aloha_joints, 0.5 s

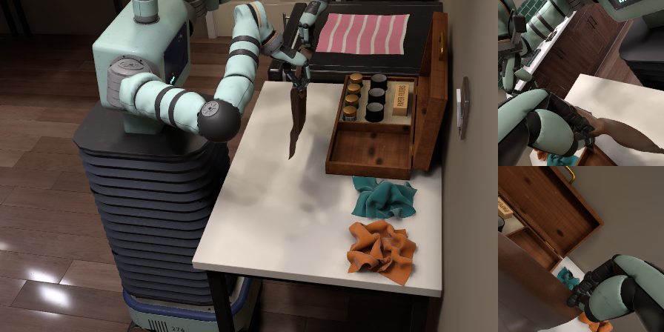R joints 87 51 -47 124 118 -138 135, 451 -100 287, 0 0 -100, 100 -4 0, 0, tips 12 46 99, 18 36 101, 3 48 106. L joints 90 60 -56 96 156 -98 -21, 449 107 290, 0 0 -100, 33 94 0, 0, tips 10 -38 103, 18 -45 106, 3 -44 105. Torso joints 242. Base. Camera 714 -1375 1087, -24 74 -62, 97 23 -10
[1.564, 1.046, -0.981, 1.671, 2.728, -1.710, -0.369, 0.00, 0.010, -0.038, 0.103, 0.018, -0.045, 0.106, 0.003, -0.044, 0.105, 1.517, 0.897, -0.817, 2.162, 2.055, -2.410, 2.364, 0.00, 0.012, 0.046, 0.099, 0.018, 0.036, 0.101, 0.003, 0.048, 0.106, 0.242, 0.000, 0.000, 0.000]

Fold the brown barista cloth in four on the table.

[1.562, 1.050, -0.981, 1.675, 2.726, -1.712, -0.370, 0.00, 0.016, -0.063, 0.088, 0.016, -0.024, 0.095, 0.004, -0.034, 0.100, 1.516, 0.899, -0.816, 2.162, 2.056, -2.410, 2.362, 0.00, 0.016, 0.060, 0.090, 0.016, 0.028, 0.096, 0.004, 0.036, 0.100, 0.242, 0.000, 0.000, 0.000]
